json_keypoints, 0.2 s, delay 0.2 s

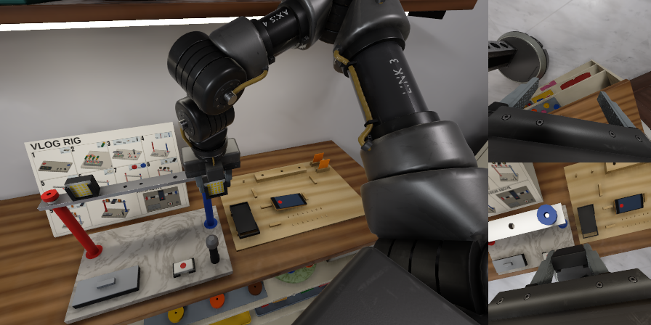R 457 -234 255, 19 -11 -98, -37 -93 3, 51. L 354 411 235, 0 0 -100, 89 46 0, 110. Base. Head -38 38. Camera 117 -53 619, 62 -49 -62, -62 -78 0
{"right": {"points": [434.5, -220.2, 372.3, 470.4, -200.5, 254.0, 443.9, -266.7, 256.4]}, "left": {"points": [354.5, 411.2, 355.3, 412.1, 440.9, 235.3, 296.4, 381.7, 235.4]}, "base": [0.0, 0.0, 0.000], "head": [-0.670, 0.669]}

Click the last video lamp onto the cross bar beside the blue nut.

{"right": {"points": [505.1, -164.7, 399.9, 540.8, -150.0, 282.2, 518.1, -207.3, 284.3]}, "left": {"points": [354.8, 411.3, 355.4, 412.4, 440.9, 235.3, 296.7, 381.7, 235.5]}}
